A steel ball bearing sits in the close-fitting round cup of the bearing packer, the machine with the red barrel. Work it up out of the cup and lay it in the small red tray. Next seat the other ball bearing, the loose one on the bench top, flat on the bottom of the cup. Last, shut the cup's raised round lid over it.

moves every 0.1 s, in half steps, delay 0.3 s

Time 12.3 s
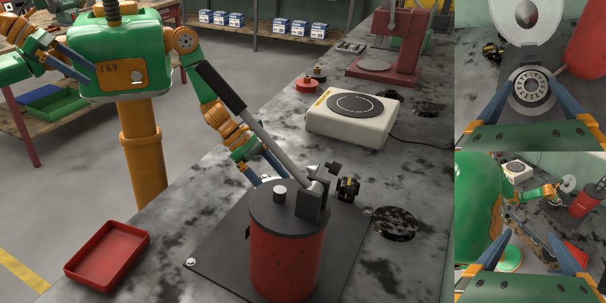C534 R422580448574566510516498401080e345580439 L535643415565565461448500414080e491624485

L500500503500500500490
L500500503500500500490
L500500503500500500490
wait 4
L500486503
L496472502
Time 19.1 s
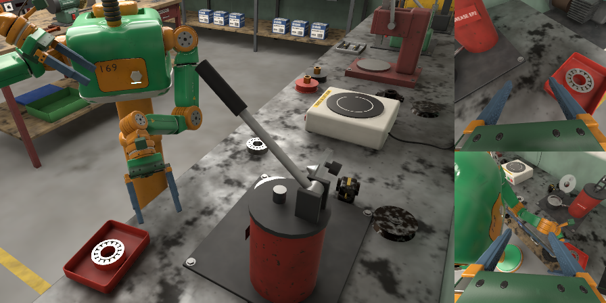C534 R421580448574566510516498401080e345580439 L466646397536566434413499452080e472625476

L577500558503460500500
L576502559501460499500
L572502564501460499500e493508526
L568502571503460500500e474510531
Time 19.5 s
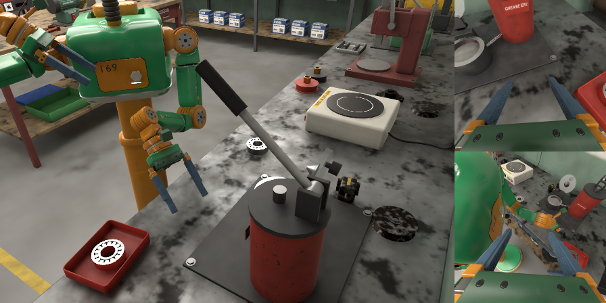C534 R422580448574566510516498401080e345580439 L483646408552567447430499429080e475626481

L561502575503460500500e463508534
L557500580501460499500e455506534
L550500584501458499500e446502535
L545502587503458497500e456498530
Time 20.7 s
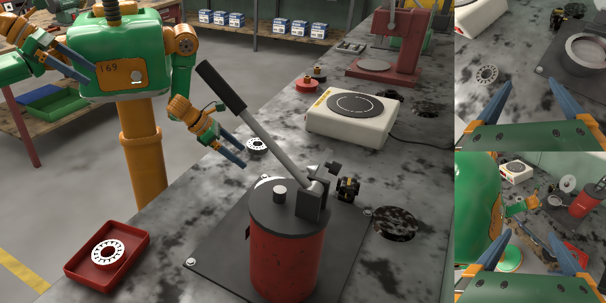C534 R422580448574566510516498401080e345580439 L514646456573569502504499400080e462628499

L533500588503462500500
L533500582501464499500e501500501
L527500568501470499500e493500493
L518500549503478500500e497500492
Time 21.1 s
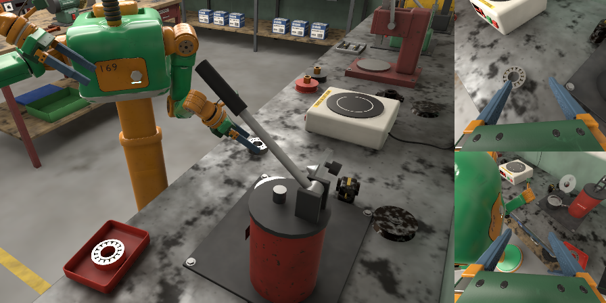C534 R422580448574566510516498401080e345580439 L523646477567569525535500406080e462628503

L510500528503488500500
hold
hold
L500500503
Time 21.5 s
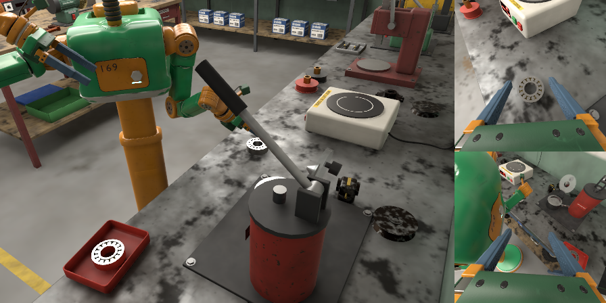C534 R422580448574566510516498401080e345580439 L527647488562570536550500413080e462628502

hold
L500500503
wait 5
L499502501
hold
hold
hold
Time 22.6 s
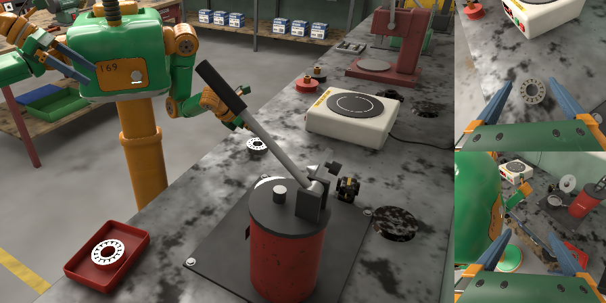C534 R422580448574566510516498401080e345580439 L527647488562569537550501414080e462628502

L500508503
L500520500
L500530500e501500514
L500534500e501500517
L499532501
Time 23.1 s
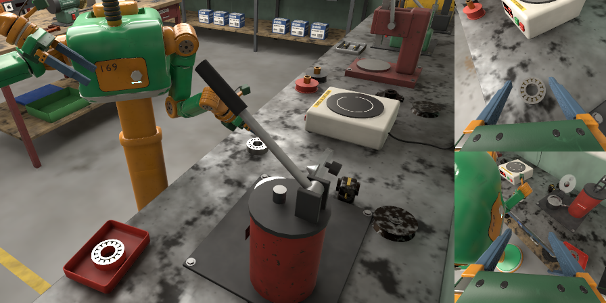C534 R422580448574566510516498401080e345580439 L527648488562569537550501414080e461628503

L499526501
L500516503
L500508503
hold
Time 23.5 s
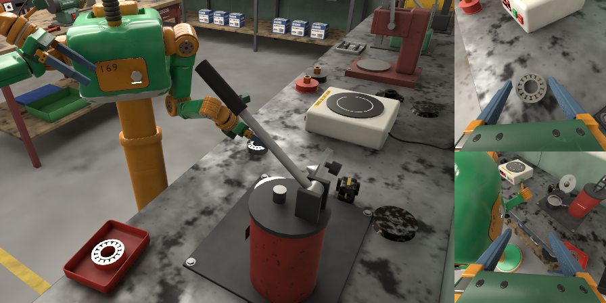C534 R422580448574566510516498401080e345580438 L527655487562569537550501414080e461628505

hold
L500500500497500500460
L500500500499500499460
L500500503500500500460
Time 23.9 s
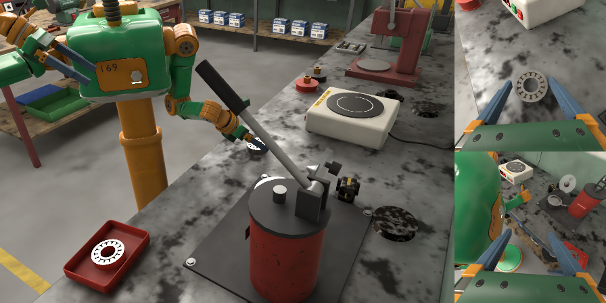C534 R422580448574566510516498401080e345580438 L527656487562569537550501413080e461628506

L500500503500500500490
L500500503500500500490
L500500503500500500490
hold
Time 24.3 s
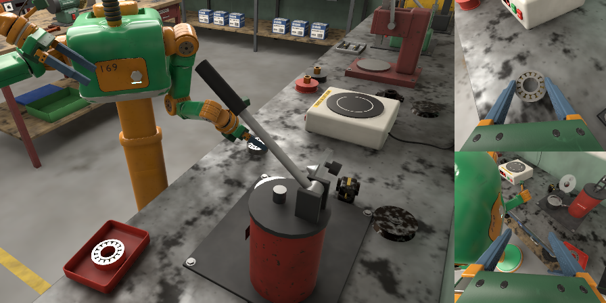C534 R422580448574566510516498401080e345580438 L527656487563569536550500413062e461628506

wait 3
L500486503
L500470500
L505450491500504500500
R499500501 L510440480500512500500e517506467
L520450461501524499500e511504464
L529470445500532497500e516502474
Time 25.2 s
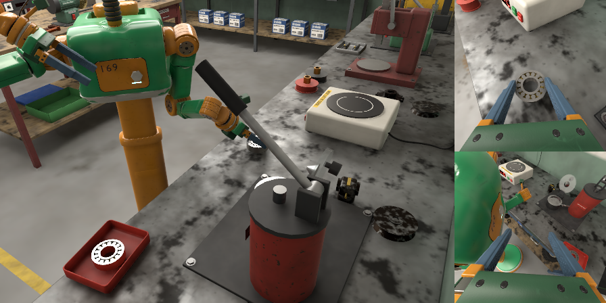C534 R422580448574566510516498401080e345580438 L527652487562570536550500413062e462628504

L530482438499538499500
L529484437499540499500
L521484435499540499500
L513484433499540499500
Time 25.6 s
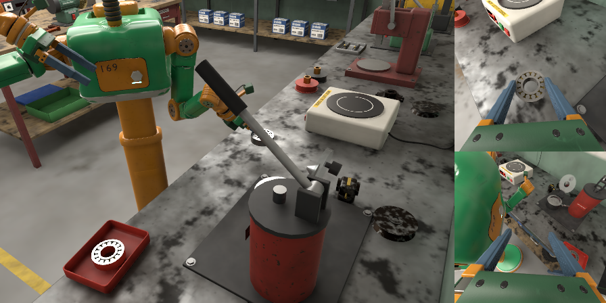C534 R422580448574566510516498401080e345580438 L531643479567570526536500407062e465629498

L506484432499540499500
L500484432499540499500
L493484431497540500500
L487484431497538500500
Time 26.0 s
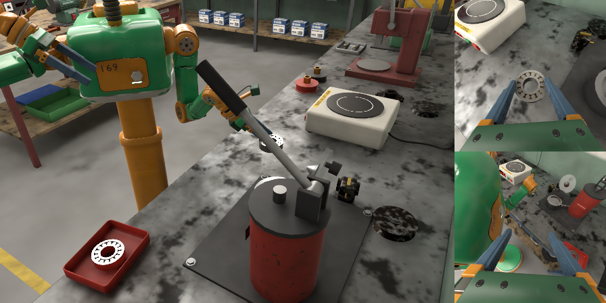C534 R422580448574566510516498401080e345580439 L536640463572569503504500400062e472629495

L484486431499540499500
L486488430500540500500
L491492430499540501500
L497498432497540500500
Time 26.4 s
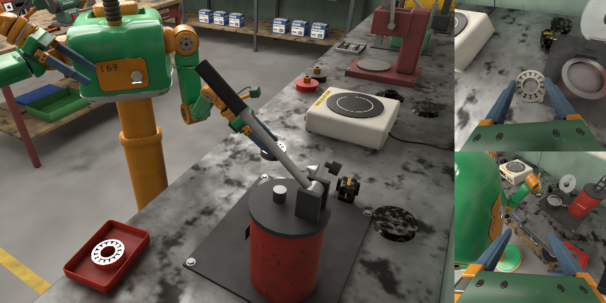C534 R422580448574566510516498401080e345580439 L534636448570569483476500403062e476629492

L501500433497540500500
L503500435497538500500e552490502
L504502436497538500500e567484510
L503502440497538500500e564480510
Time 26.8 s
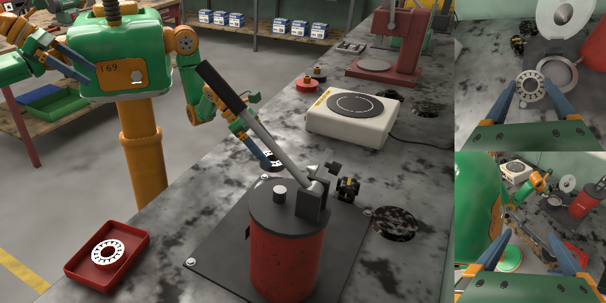C534 R422580448574566510516498401080e345580439 L533636432562570463448501414062e482627489

L502500453497530500500e553478508
L500500467497520500500e543480507
L496500483499512499500e530486506
L497498494e517492505
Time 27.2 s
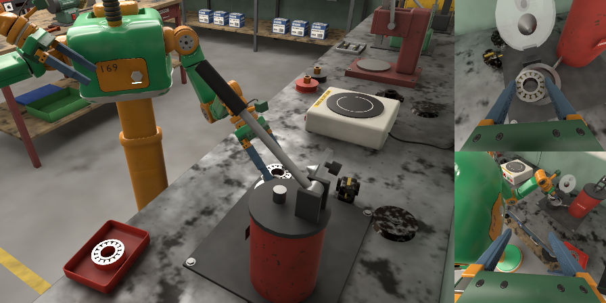C534 R422580448574566510516498401080e345580439 L535636418549570448427500432062e495623490

Le512494505
hold
hold
hold
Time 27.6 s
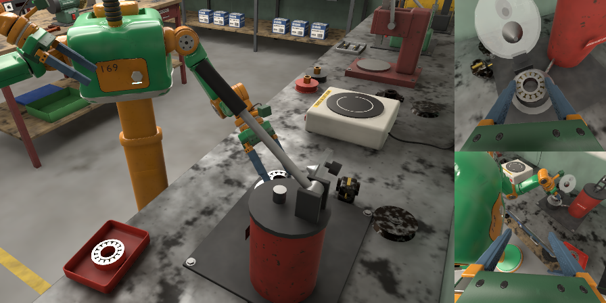C534 R422580448574566510516498401080e345580439 L535636415546569444422501437062e500621492

hold
L497498503
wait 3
L496510502
L494522500
L497530500
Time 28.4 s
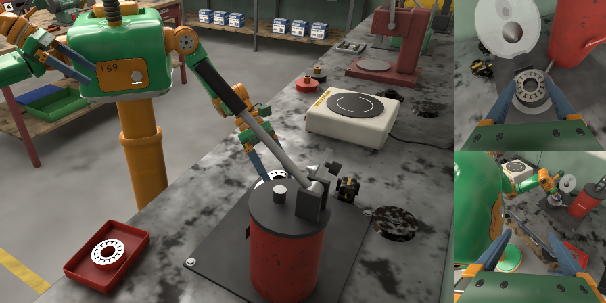C534 R422580448574566510516498401080e345580439 L535637415546569444422500437062e500621492

L499530501
L497518503
L497506503500500500518
hold
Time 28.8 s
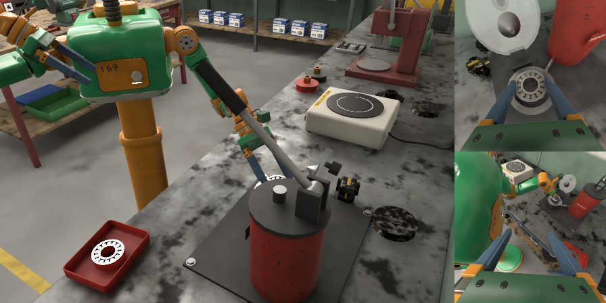C534 R422580448574566510516498401080e345580439 L535642414546569444422500437062e498622494

hold
L499500501
hold
hold
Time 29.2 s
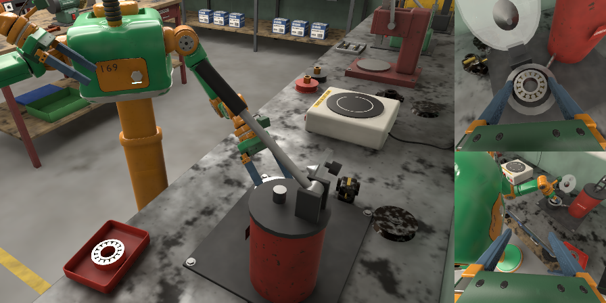C534 R422580448574566510516498401080e345580439 L534644414546569444422501437080e498622494

hold
L499488501
L500470503
L503446500499498504500
L508428497499496507491
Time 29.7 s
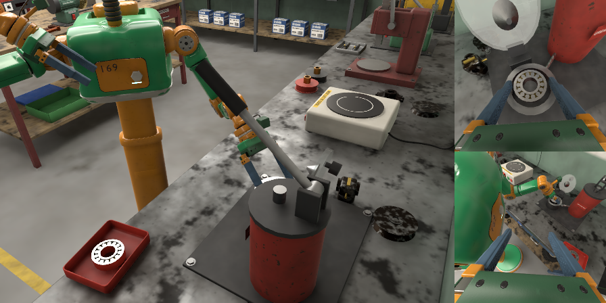C534 R422580448574566510516498401080e345580439 L534643414546569444422500437080e498622494

L518416495499490513500e548456451
L528408493498484520487e562434448
L534406490498480523500e562418451
L536408490498478523495e550412454
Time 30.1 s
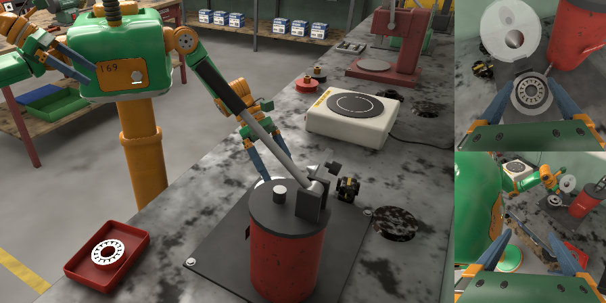C534 R422580448574566510516498401080e345580439 L536628413544571446425496434071e505617487

L542414487497478524500e538410456
L549422480495480523495e522414455
L562444468497482519500
L570470459495486514496
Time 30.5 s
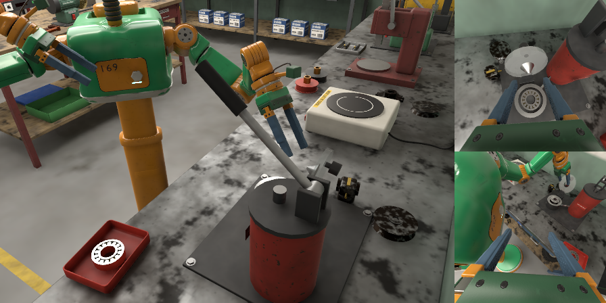C534 R422580448574566510516498401080e345580439 L545609411538579452439482423056e516598476

L561488461495490509500
L544498473497494503500
L523500486
L508498494
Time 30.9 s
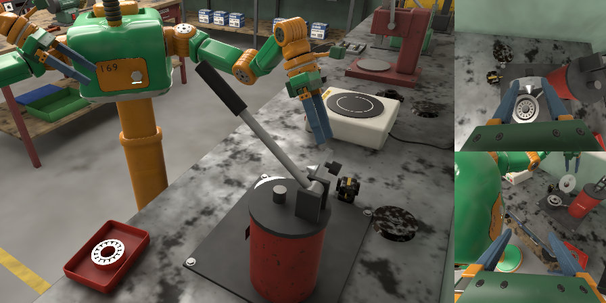C534 R422580448574566510515498401080e345580439 L559602404532584455451473417047e516580466

hold
hold
L497500500499500499500
hold
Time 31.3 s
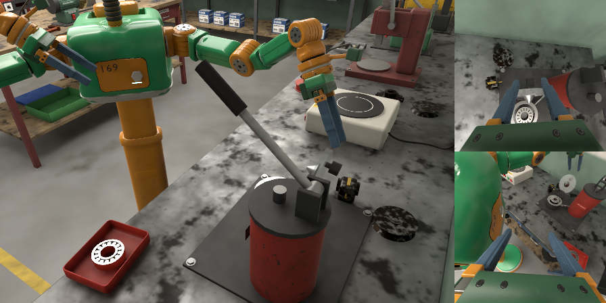C534 R422580448574566510516498401080e345580439 L562602402532583455452473416047e515576464

hold
hold
hold
hold
hold
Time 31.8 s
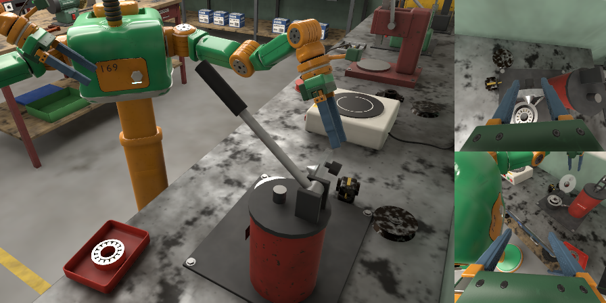C534 R422580448574566510516498401080e345580439 L562602402533583455452473416047e515577464

hold
L496500504
hold
L497498503
hold
L497506500
L500518497499498501500
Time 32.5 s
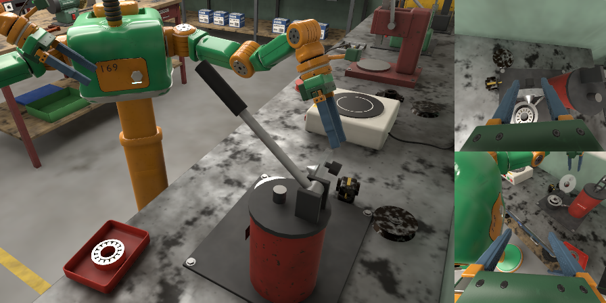C534 R422580448574566510516498401080e345580439 L562602402533583455452473416047e515577464

L502532491497498503500
L505544488496500504500
L504548487496500504500
L502546489496500504500
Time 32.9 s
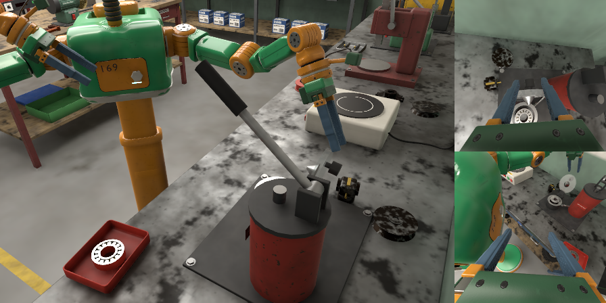C534 R422580448574566510516498401080e345580439 L563606401532583454453472416047e515578464

L501534493
L500514497
L499502501
hold
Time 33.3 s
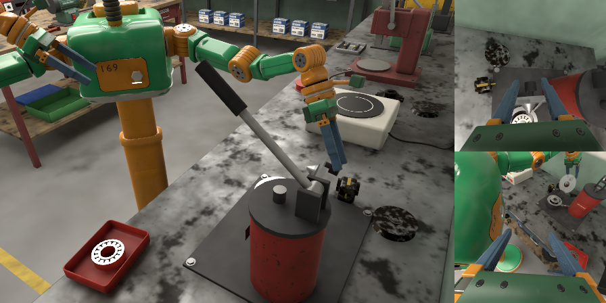C534 R422580448574566510516498401080e345580439 L564615398529583452454468417047e514580463

L496500504499500499472
hold
L497500503
hold
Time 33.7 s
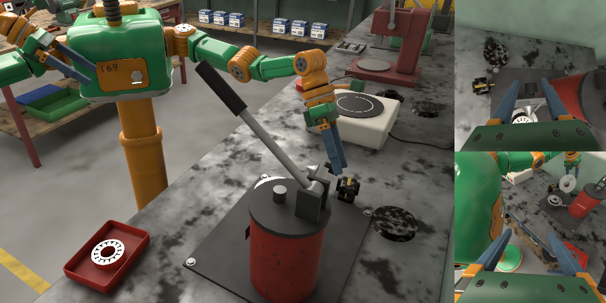C534 R422580448574566510516498401080e345580439 L564616398530582452454468417037e514581464

hold
hold
L491494510499502499500
L479488516494504495500
L461484527491510489500
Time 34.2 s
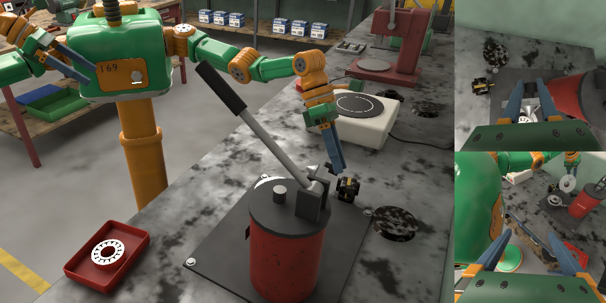C534 R422580448574566510516498401080e345580439 L564616397530582452454468417028e514581464

L445480539491516486500
L434486548494520483500
L431498548498520482500
L431510548502518480500
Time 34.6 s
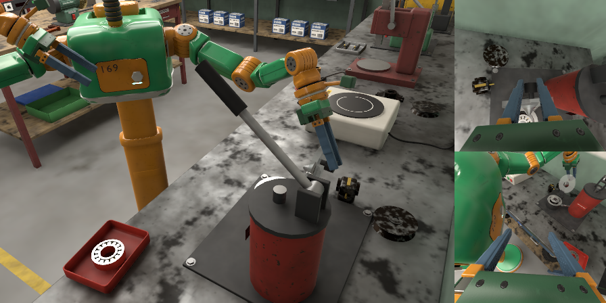C534 R422580447574566511516498401080e345580439 L561614399533578447450467420028e516591470

L434520548505518480500e492536550
L438532544509516481500
L444542541512512481500
L453544536511510483500
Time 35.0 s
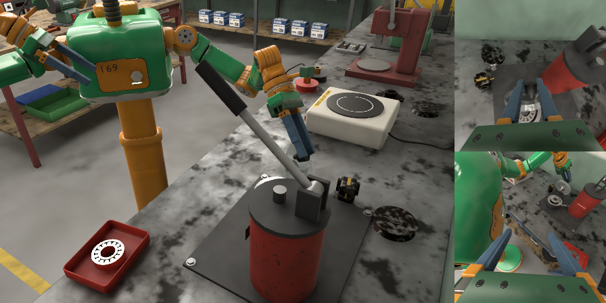C534 R422580448574566511516498401080e345579439 L546613408537570439434473430028e518602486

L463544528511508485500
L474540522509504490500
L481534518510500493500
L486530515511500494500
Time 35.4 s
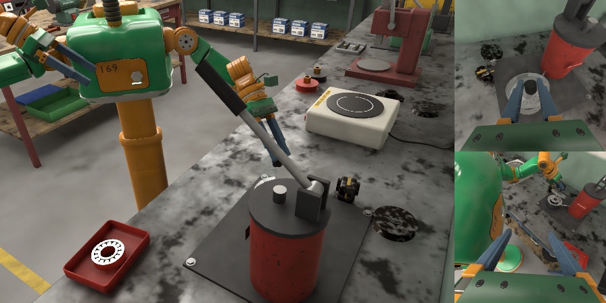C534 R422580448574566511516498401080e345579439 L532622415541567438423489437028e515609497

L489526512510500495500
L493516510506498497500
L498508509
hold
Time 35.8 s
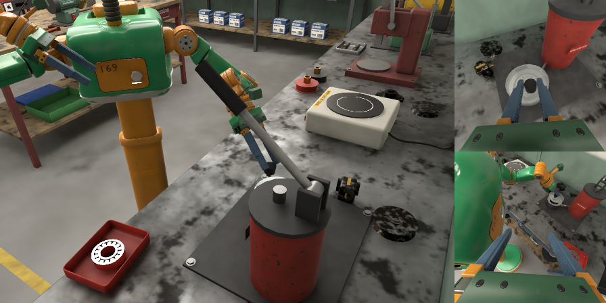C534 R422580448574566510516498401080e345580439 L529629418544567441421497438028e513610498

hold
hold
L499500507501498501516
hold
L499500504
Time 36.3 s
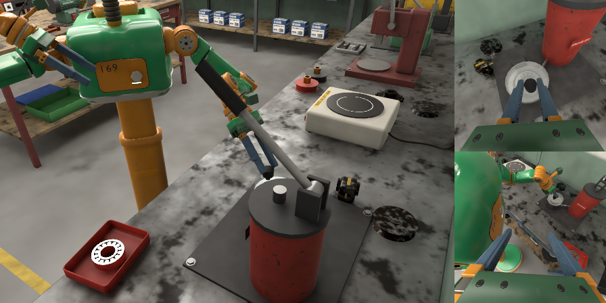C534 R422580448574566510516498401080e345580439 L528631418546568442421500438028e513611498

L500500500500500500500
L500496500500500500503
L500486500
L499472501501500501514
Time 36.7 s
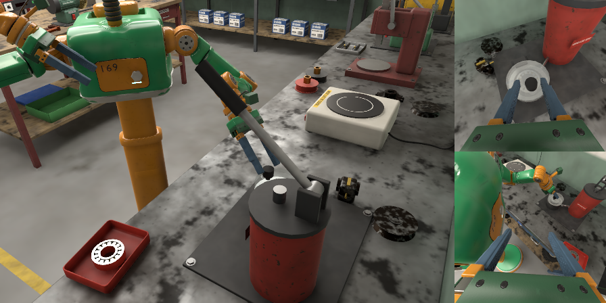C534 R422580448574566510516498401080e345580439 L528631419546568443422500437044e513611498

L499450501503500503500e509486467
L499432501503500503515e511480456
L499426501503502503500e519464455
L499436501504502501504e525454464
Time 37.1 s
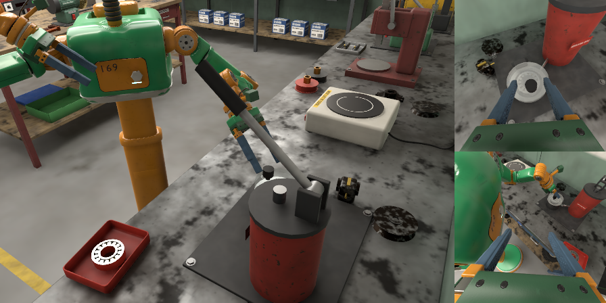C534 R422580448574566510516498401080e345580439 L528627419545569444422500437061e514609494

L500454500e519460477
L500474500501500501500e511476488
L500488503
hold
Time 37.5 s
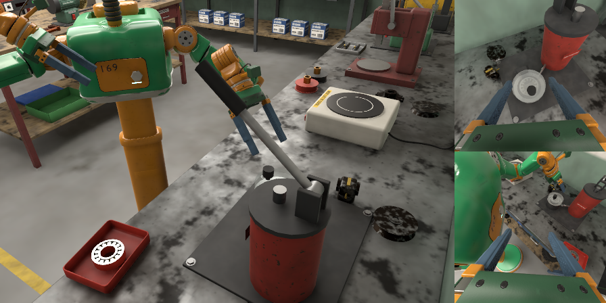C534 R422580448574566510516498401080e345580439 L528612419544571446422501438080e519601487

hold
L499500501
hold
hold
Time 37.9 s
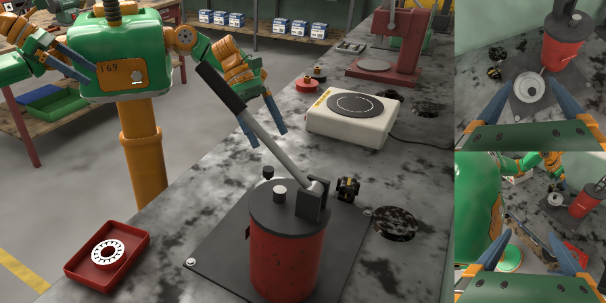C534 R422580448574566510516498401080e345580439 L528610419543572446422500438080e519599486

L500500500
hold
hold
hold
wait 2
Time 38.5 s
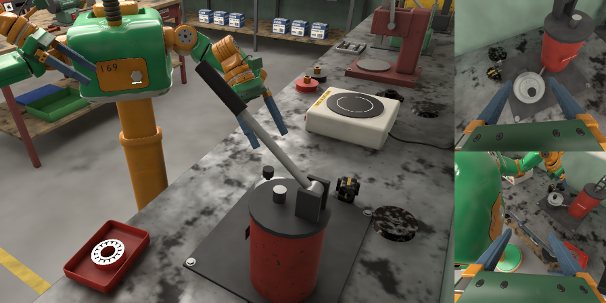C534 R422580448574566510516498401080e345580439 L528610418543572446422500438080e519599486

hold
hold
hold
hold
